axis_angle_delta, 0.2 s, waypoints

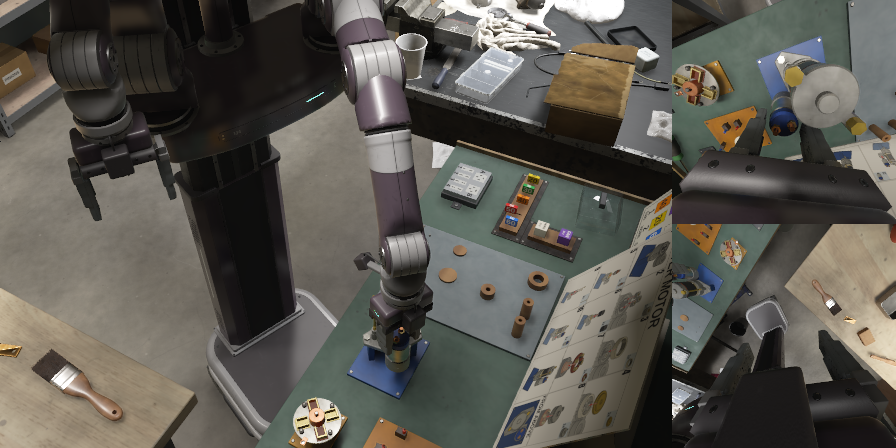R 284 -333 473, 0 0 -100, -26 -97 0, 94. L 529 -39 139, 0 0 -100, 9 100 0, 48. Base. Camera 1002 -486 1119, -56 39 -73, 60 80 -4

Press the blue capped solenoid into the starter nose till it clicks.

right position: 0.0 0.0 0.0
left position: -0.2 0.1 4.6; rotation: 0.45 0.89 -0.01 0.1
base: 0.0 0.0 0.0
